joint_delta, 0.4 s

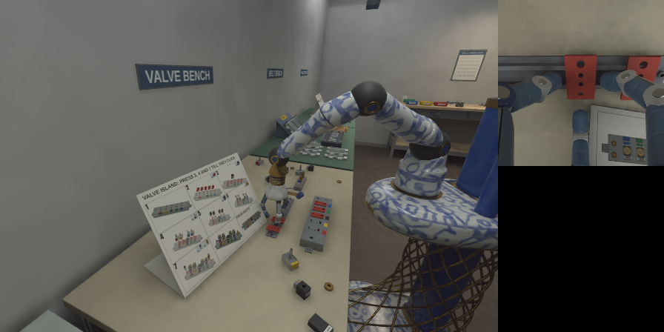R joints -24 57 -32 92 40 44 -67, 570 15 29, 0 0 -100, 77 64 0, 45, tips 0 -31 147, 26 15 146, -27 14 147. Torso joints 594. Base. Camera 632 798 565, 5 -92 -38, -100 -6 1

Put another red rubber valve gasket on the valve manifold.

R504508505496502495499501t500500500i501500501m500501500 B500500500
